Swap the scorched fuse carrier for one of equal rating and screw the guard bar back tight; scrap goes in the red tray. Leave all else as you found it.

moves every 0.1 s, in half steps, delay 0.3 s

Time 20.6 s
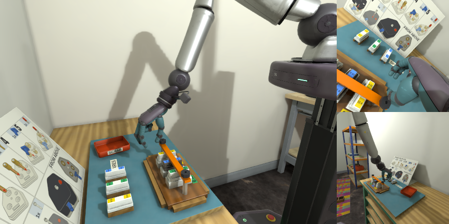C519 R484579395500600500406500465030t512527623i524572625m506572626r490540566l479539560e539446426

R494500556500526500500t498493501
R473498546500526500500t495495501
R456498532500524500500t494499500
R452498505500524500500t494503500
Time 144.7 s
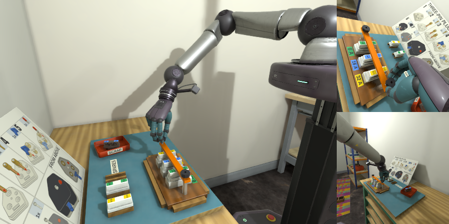C519 R492578401500600500449500414019t515530624i524564625m507564625r490542556l478542551e561476470

R506506494501568499500
R507502493500594497500e403320335
R506500494499608499500e391328282
R503500497500612500500e402366263
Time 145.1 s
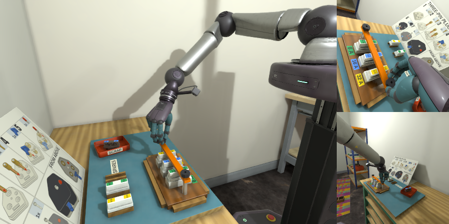C519 R492580401500600499446499416018t515530624i524564625m507564624r490542556l478542551e561476470

R501498501501618501500t506512497i500498500r500501500
R501498501504622501500
R503498503504612501500t508512498m499494499
R503498500504578501500
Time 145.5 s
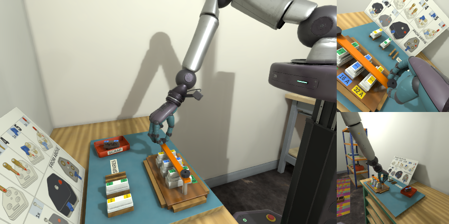C519 R493580400501600498412500453018t511530623i523561624m507564624r490542556l478542551e546450444

R503498500
Rt504511497i499495499
hold
hold
